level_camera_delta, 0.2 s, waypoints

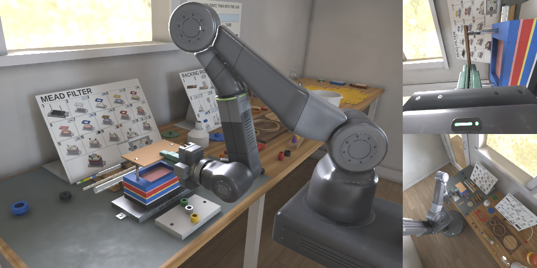R -92 372 791, -78 0 63, 0 100 1, 3. Base. Camera 522, 1 36 93, 100 -3 0

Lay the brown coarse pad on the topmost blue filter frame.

R500501501500500500497 B500500500
